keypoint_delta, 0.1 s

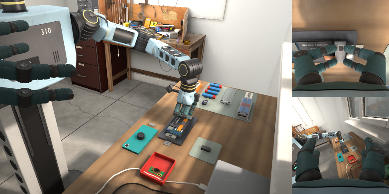R -150 101 290, 66 11 74, 69 28 -66, 112, tips 19 -66 131, 19 66 131, -19 66 131, -19 -66 131. L 165 514 739, 0 100 0, 51 0 86, 13, tips 19 14 109, 19 -15 109, -19 -14 109, -19 15 109. Base. Camera 531, 0 49 87, 100 -1 0

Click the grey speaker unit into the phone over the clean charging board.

R500500500 L500498500502500503498500495t500503500i500498500m500498500r500503500 B500500500
